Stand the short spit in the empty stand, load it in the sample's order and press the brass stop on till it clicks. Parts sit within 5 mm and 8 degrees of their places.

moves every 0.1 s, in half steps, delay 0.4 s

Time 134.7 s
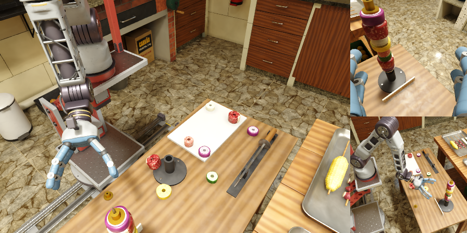C542 R441628339520544412403497477126t518426647i518574647m482574647r482426647e426507406

hold
R499494502
R495480504e493482510
R494464503e489466517
R495454502e488458523
R503458499e491460525
R503462499e494466520
R506476497e498480508
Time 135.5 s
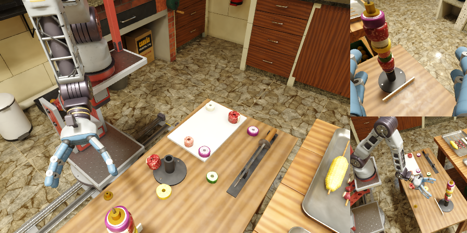C542 R440625340520544412403497477126t518426647i518574647m482574647r482426647e425505407

R506494497
R506502497
hold
hold
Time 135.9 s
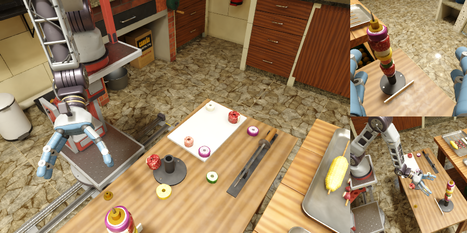C542 R440616340520544412403497477126t518426647i518574647m482574647r482426647e423496412

hold
B500502500
B500509500
B500519500
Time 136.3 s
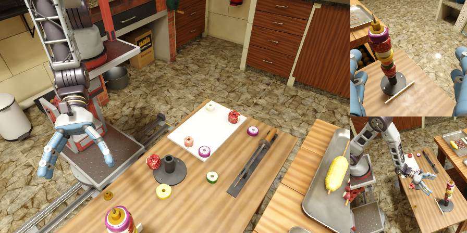C542 R441616339520544412403497477126t518426647i518574647m482574647r482426647e424496412

B500529500
B500538500
B500546500
B500553501
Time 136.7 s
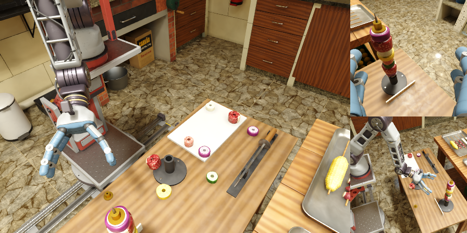C542 R442616341520544412403497477126t518426647i518574647m482574647r482426647e425495413

B500559501
B501563500
B501566500
B500568500
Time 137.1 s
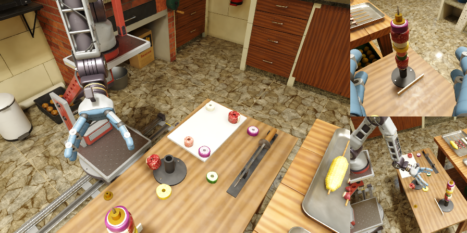C542 R452616352520544412403497477126t518426647i518574647m482574647r482426647e434495425

B500569500
B500567500
B500564501
B501560501
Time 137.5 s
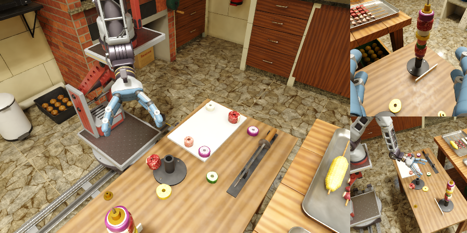C542 R472616376520544412403497476126t518426647i518574647m482574647r482426647e452496446

B501554500
B500547500
B500539500
B500531500
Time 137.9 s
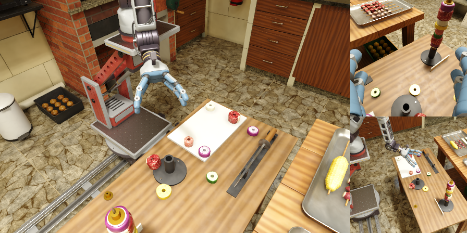C542 R490616399520544412403497476126t518426647i518574647m482574647r482426647e471495469

R498500499 B500522500
B500512500
hold
hold
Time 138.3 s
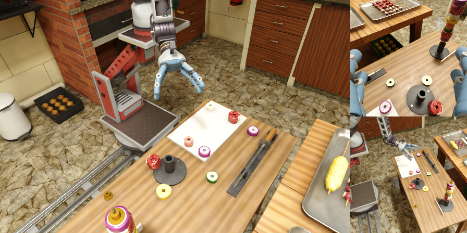C542 R503616414520544412403497476126t518426647i518574647m482574647r482426647e484495485

hold
hold
hold
R496506486505506498500t500503500i500497500m500497500r500503500
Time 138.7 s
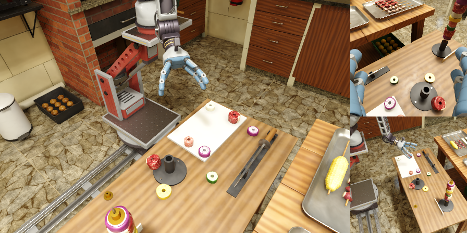C542 R505616417520544412403497476126t518426647i518574647m482574647r482426647e488495490

R488514471512512499500t500506500i500494500m500494500r500506500
R482522457517520498500t500509500i500491500m500491500r500509500
R477526445522524498500t500510500i500490500m500490500r500510500
R475530440524526497500t500509500i500489500m500489500r500511500
R474532439524528497500t500507500i500489500m500489500r500511500
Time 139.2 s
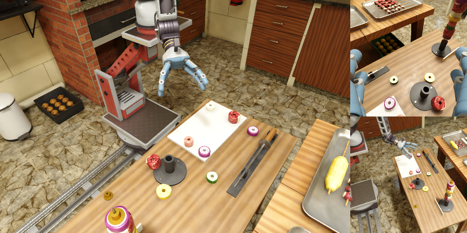C542 R505616416519545413402498478126t518427647i518573647m482573647r482427647e488495490

R476538438524528497500t500506500i500489500m500489500r500511500
R476548438524528497500t500505500i500490500m500490500r500510500
R474560437524528497500t500506500i500496500m500496500r500504500
R475572440522526496500t500507500i500497500m500497500r500503500
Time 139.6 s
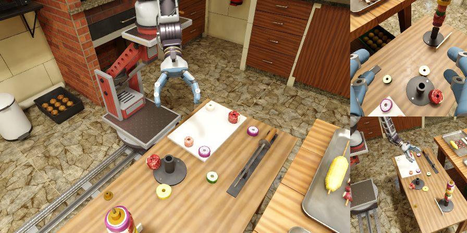C542 R499622405506558418400502494106t518439647i518561647m482561647r482439647e488497488

R477584445521524495500t500501500i500494500m500494500r500506500
R480590451520522497500t500510500i500478498m500478498r500522498
R482594457517520498500t500499500i500500499m500500499r500500499
R484596462514518499500t500502500i500505500m500505500r500495500
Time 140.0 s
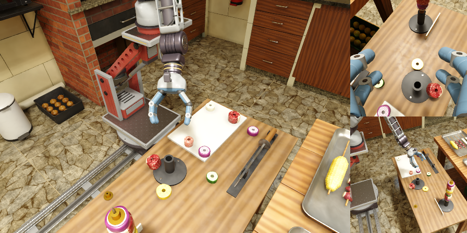C542 R493633392491571431401503516088t518446647i518550647m482550647r482450647e488506480

R484594467514516499500
R487586468513514498500
R490566477510510498500
R493546483505506498500
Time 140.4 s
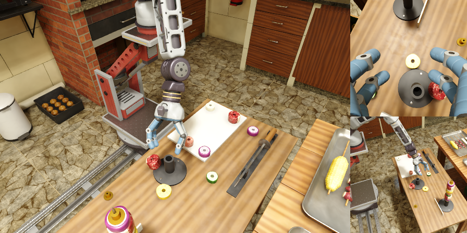C542 R489650382484580443405503531069t518453647i518538646m482538646r482462646e488524468

R496522491503504499500
hold
hold
hold
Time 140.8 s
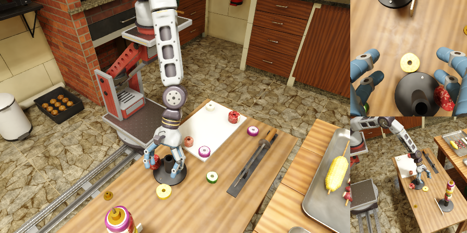C542 R486670375479586453409501542079t518452647i518547647m482547647r482453647e488542461

R500518500
R498540499
R499558497
R499562497
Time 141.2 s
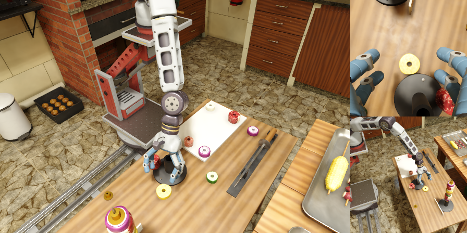C542 R485674374478587455410500544080t518452647i518547647m482547647r482453647e488545460

R499554497
R498538499
R498520499
hold
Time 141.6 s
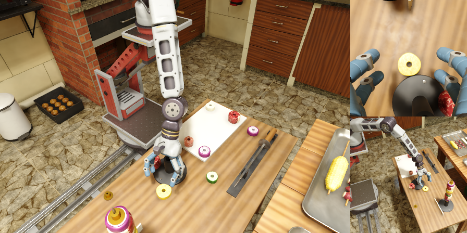C542 R485682374478587455410500544080t518452647i518547647m482547647r482453647e488552458

hold
hold
R498514495t500502500i500499500m500499500r500501500
R497528489t500505500i500495500m500495500r500505500
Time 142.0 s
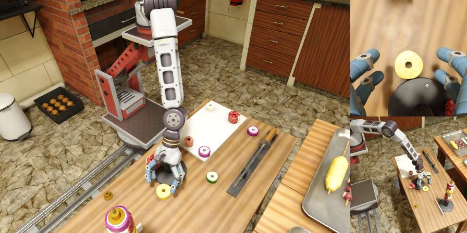C542 R484691373478587455410500544080t518452647i518547647m482547647r482453647e488560457

R495540488499500502500t500509500i500492500m500492500r500508500
R495540488t500511500i500489500m500489500r500511500
R496536491t500510500i500488500m500488500r500512500
R496526491t500502500i500499500m500499500r500501500
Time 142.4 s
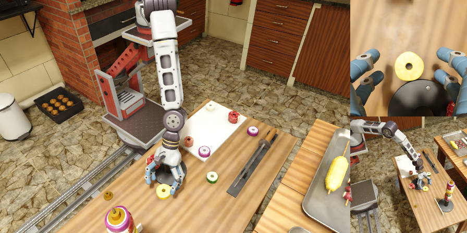C542 R484691373478587455410500544079t518452647i518547647m482547647r482453647e488561457

R498514495t500504499i500494499m500494499r500506499
Rt500502500i500498500m500498500r500502500
R500502500t500501500i500499500m500499500r500501500
Rt500505499i500493499m500493499r500507499
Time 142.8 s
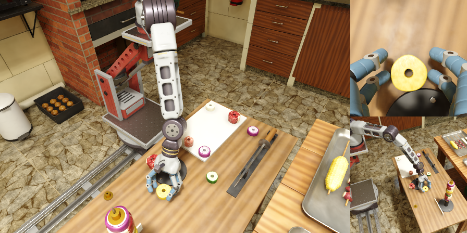C542 R483700370478586455410500544055t518465647i518535647m482535647r482465647e487571456

Rt500510498i500487498m500486498r500513498
Rt500512497i500484496m500483496r500517496
R500498500t500508498i500489497m500485497r500515497
R500478500t500494502i500508502m500499501r500501501
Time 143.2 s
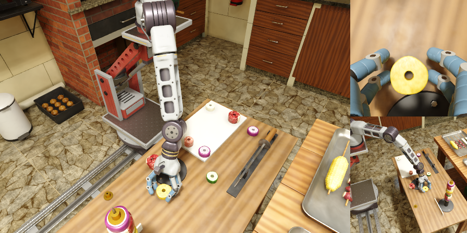C542 R483701370478586455410500544051t518466647i518534647m482534646r482466647e487573456

R504452502
R520430513500496500500
R540424528500492500500
R557428541500490500500m500497499r500503499
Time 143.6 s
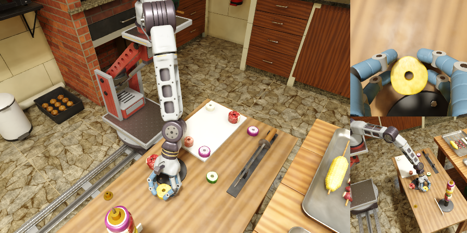C542 R483701370478586455410500544025t518478644i518519643m482531646r482469646e487573456

R570440552500488500500
R574450561500488500500
R573460568502486501500m500496499r500504499
R571474576502486501500
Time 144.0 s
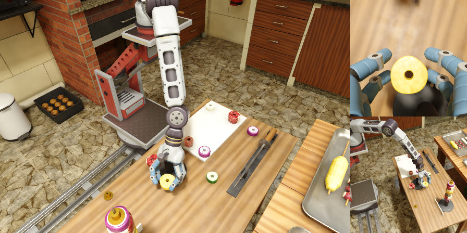C542 R489686374480586454409500540045t518469647i518531647m482533647r482467647e489558457

R567490583500486500500
R560506588501484498500m500496499r500504499
R555518592501484498500m500495499
R551528592500484500500r500505499
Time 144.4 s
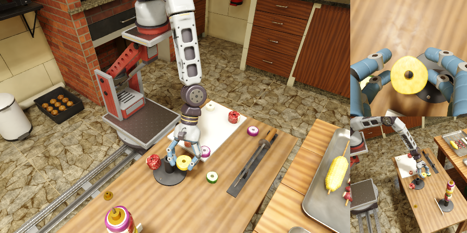C542 R505676387484586452405500531046t518469647i518531647m482533647r482468647e499542463

R548534593502484501500
R545536591502486501500m500495499
R545536591500486500500m500494499r500506499
R545538591500486500500
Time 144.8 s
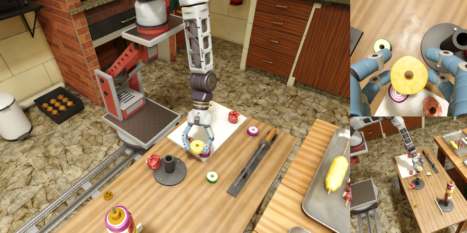C542 R519678406490586450402500520046t518469647i518531647m482532647r482468647e509536469

R542538588500486500500
R534542568500488500500
R521546545500492500500m500494499r500507499
R510544523
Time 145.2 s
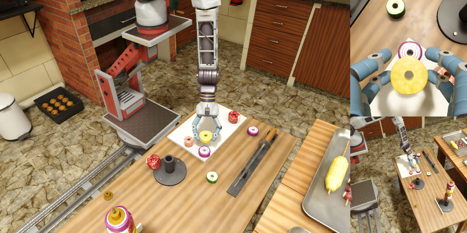C542 R529686426495586450400499508046t518469647i518531647m482532647r482468647e520538474

R503534506m500493499
R500518500
Rr500507499
hold
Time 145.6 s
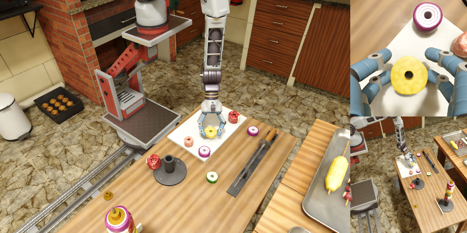C542 R536695440499586449400499501046t518469647i518531647m482532647r482468647e530545479

hold
Rt500497500i500504500m500496500r500504500
R498502499t500493500i500507500m500500501r500499500
R498500499t500490500i500510500m500505501r500494501
R499498497t500489500i500511500m500511500r500489500
R501486498m500513500r500487500
R500472500i500505500m500511500r500489500
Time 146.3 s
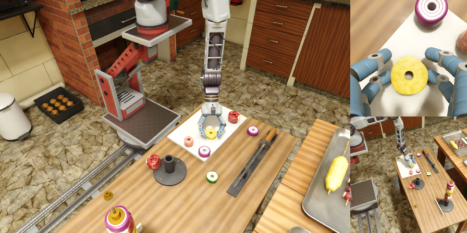C542 R536698440499586449400499501047t518469647i518531647m482532646r482468646e532549478

R499460502m500505500r500495500
R500456500r500499500
R500462500
R500472500
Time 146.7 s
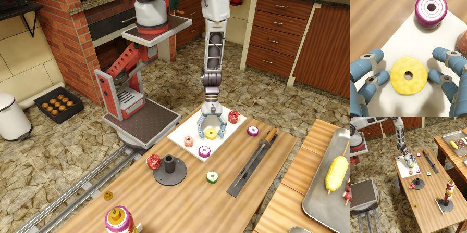C542 R536697440499586449400499501070t518457647i518543647m482540647r482459647e531548478

hold
R500496500
hold
hold
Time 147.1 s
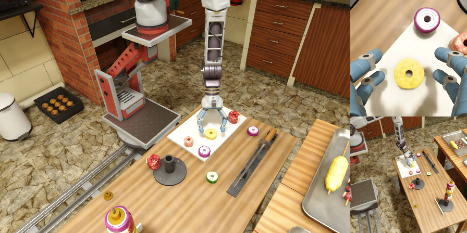C542 R536688440499586449400499501073t518456647i518544647m482545647r482454647e530540480

R513498498504504493500t500503500i500497500m500497500r500503500
R528496494507508486500t500506500i500493500m500494500r500507500
R544494494510514481500t500510500i500490500m500491500r500510500
R556492493513516475500t500505500i500495500m500490500r500510500
